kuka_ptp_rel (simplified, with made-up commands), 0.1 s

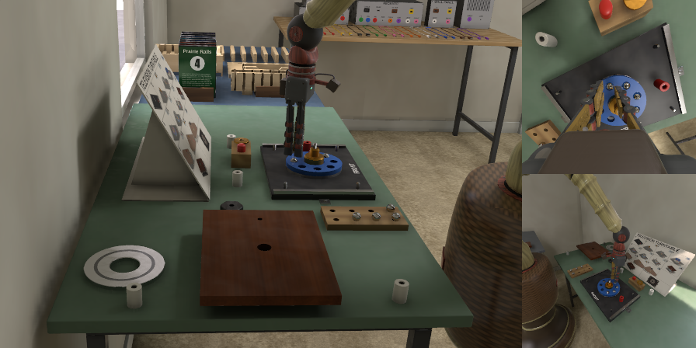R joints 19 18 30 91 0 39 -17, 575 -190 74, 1 0 -100, -4 -100 0, 23. Torso joints 181. Base. Camera 302 1187 577, 23 -89 -38, -96 -27 4

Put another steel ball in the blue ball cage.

PTP_REL {A1 -0.89, A2 -1.27, A3 0.34, A4 1.40, A5 0.06, A6 -0.25, A7 0.33}
GRIP(27.5)
